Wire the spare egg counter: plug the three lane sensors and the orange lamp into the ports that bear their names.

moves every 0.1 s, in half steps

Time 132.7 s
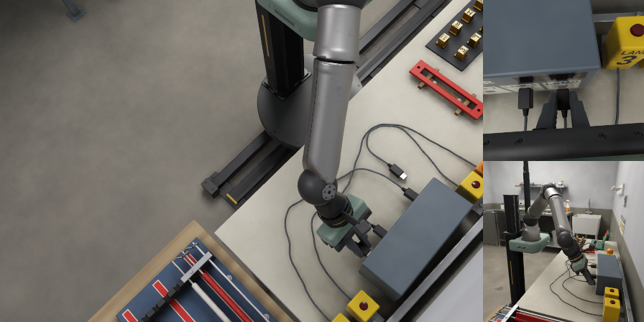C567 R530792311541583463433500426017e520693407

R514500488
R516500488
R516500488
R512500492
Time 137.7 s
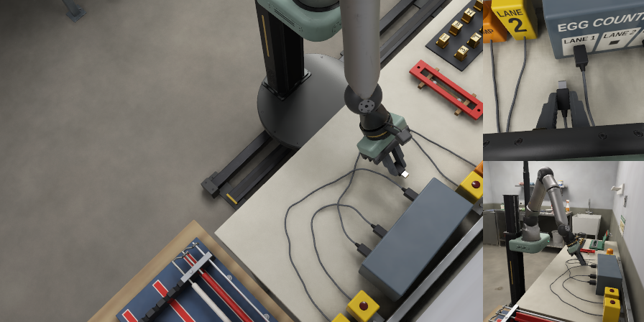C567 R554792358538584460428500430017e524669430

R477444460500496500500
R459464445500494500500
R453490435500494500500
R461512431500494500500
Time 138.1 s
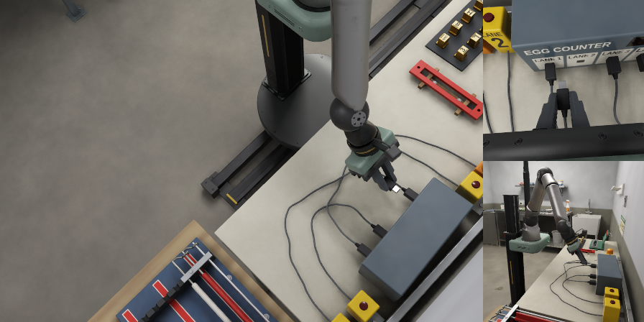C567 R546786347540584462431500428017e523670429

R477524436500496500500
R497526454500498500500
R510522472
R508512488
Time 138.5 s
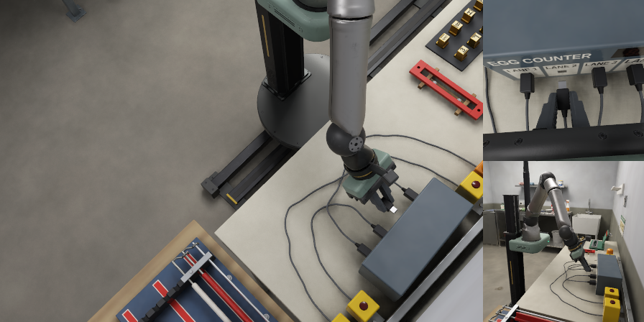C567 R545792336540584463432500426017e523677421

R502504496
hold
hold
R502500500
R504500498
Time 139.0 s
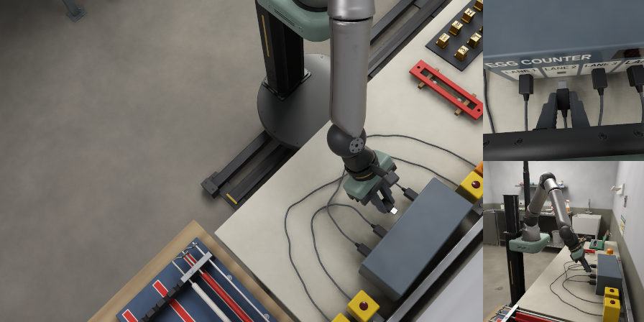C567 R545792336540584463432500426017e523677420

R506502496
R508502494
R508500494
R508500492
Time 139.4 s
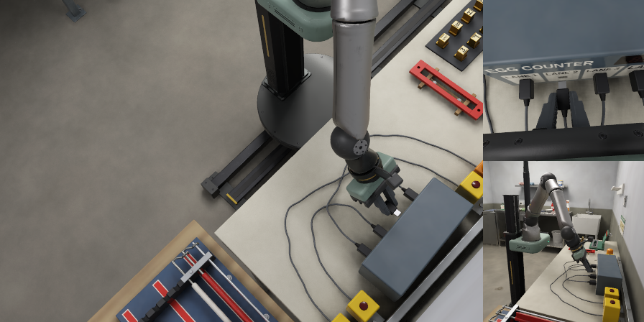C567 R547792334540584463432500426017e524678420

R508500492
R508500492
R508500492
R508500492
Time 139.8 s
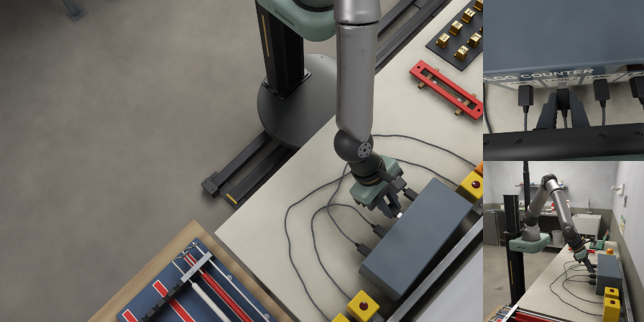C567 R548792333540584463432500426017e526679419

R510500492
R512500490
R512500490
R516500488
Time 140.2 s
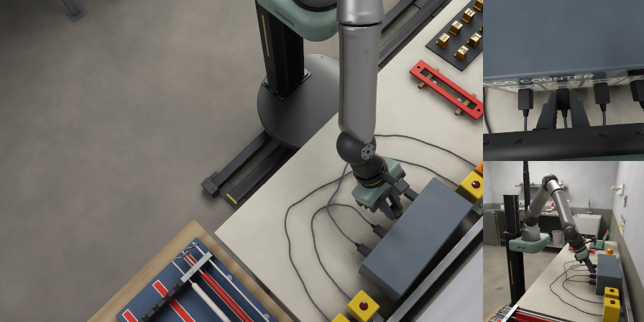C567 R549792332540584464432500426017e527680418

R516500488
R516500488
R514500490
R510500494
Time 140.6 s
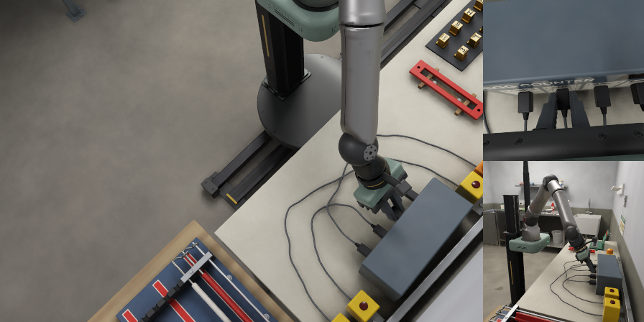C567 R550792331540584464432500426017e528680418

R506500498
R502500500
R500500502
R500500504
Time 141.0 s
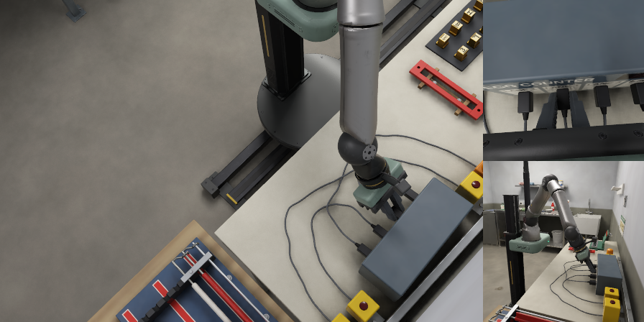C567 R550792331540584463432500426017e527680418

hold
hold
R500500500500500500500
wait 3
R500500500500500500519
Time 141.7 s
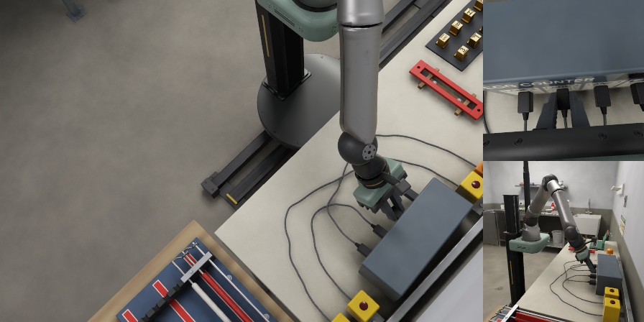C567 R550792331540584462432499427017e527680418

hold
hold
hold
R496492504
R486474514
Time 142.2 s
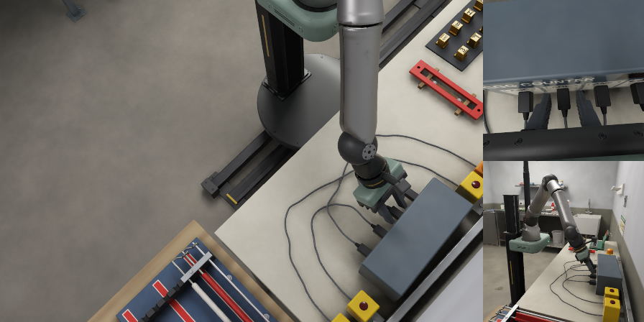C567 R549791332540584462432499427036e526679419

R472458526500498500500
R456448535
R445446543500500500540
R437454547500500500540
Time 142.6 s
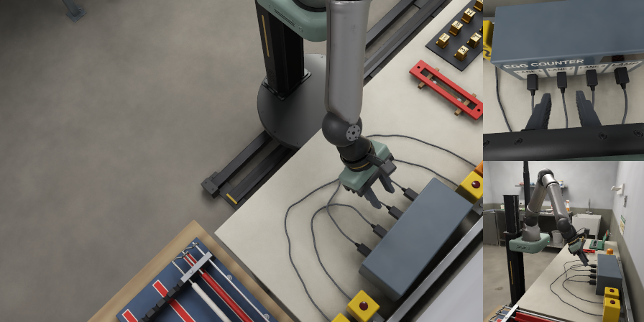C567 R541781339540583462432499426036e522671428

R441466543502500500540
R452476533502500500540
R470484522500500500540
R484492510500500500540
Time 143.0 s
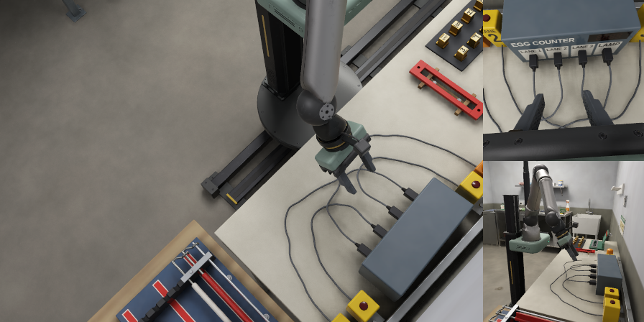C567 R530775346540584462432499426071e518665435

R496498502500500500539
hold
hold
hold
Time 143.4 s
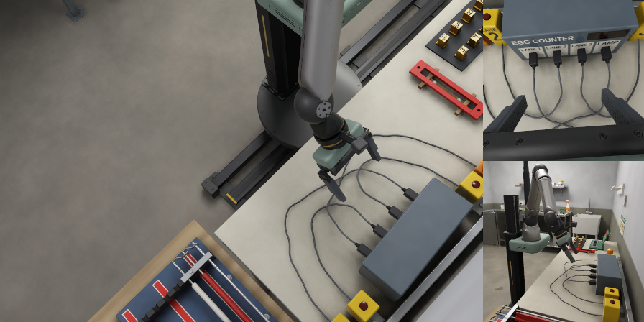C567 R529774347540584462432499426110e517665435

hold
hold
hold
hold
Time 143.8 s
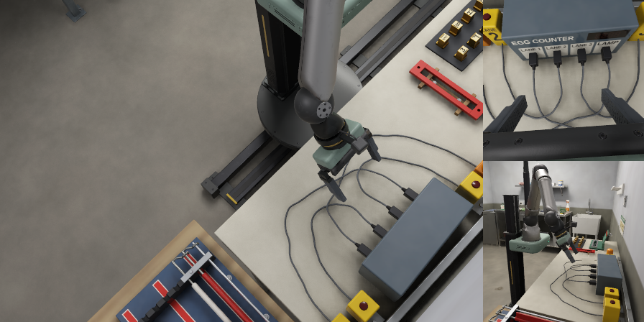C567 R529774347540584462432499426110e518665435

hold
hold
hold
hold
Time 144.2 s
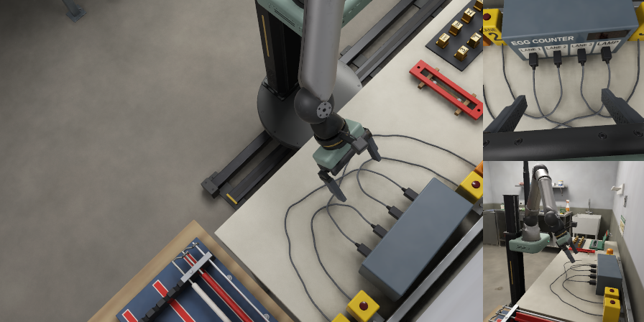C567 R529774347540584462432499426110e518665435

done
